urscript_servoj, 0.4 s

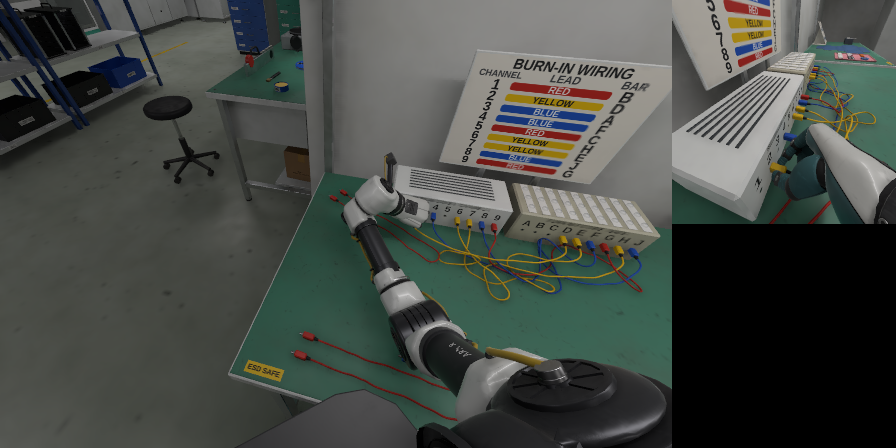R joints 30 14 73 -37 -94 130, 521 -495 873, 46 -36 -81, -62 -79 0, 1, tips 17 36 124, 17 58 125, 7 46 62, -10 44 55, -23 42 50. Torso joints 334. Base. Head -25 44. Camera 87 -39 1435, 62 -30 -73, -42 -91 2
servoj([0.5171, 0.2507, 1.2694, -0.6435, -1.6331, 2.2618])
rq_move(251)
set_thumb([0.017, 0.036, 0.124])
set_index([0.017, 0.058, 0.125])
set_middle([0.007, 0.046, 0.062])
set_ring([-0.010, 0.044, 0.055])
set_little([-0.023, 0.042, 0.050])
set_torso([0.334])
set_base([0.000, 0.000, 0.0000])
set_head([-0.4366, 0.7692])

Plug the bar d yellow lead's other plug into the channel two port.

servoj([0.5181, 0.2504, 1.2681, -0.6435, -1.6319, 2.2622])
rq_move(242)
set_thumb([0.017, 0.032, 0.124])
set_index([0.015, 0.062, 0.125])
set_middle([0.007, 0.045, 0.062])
set_ring([-0.011, 0.043, 0.055])
set_little([-0.022, 0.042, 0.050])
set_base([0.000, 0.000, 0.0003])
set_head([-0.4347, 0.7692])
